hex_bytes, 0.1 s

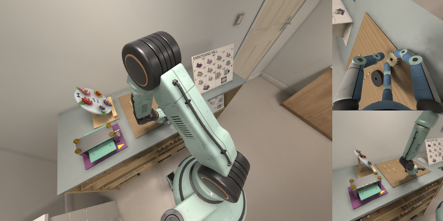R 19 653 407, 56 71 43, -56 71 -43, 29, tips 0 -17 147, 23 12 151, -21 11 153. Base. Camera 691, 0 82 57, 100 0 0

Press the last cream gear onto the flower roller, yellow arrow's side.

7FE807807800800800E74800800800800800800800800800800800800
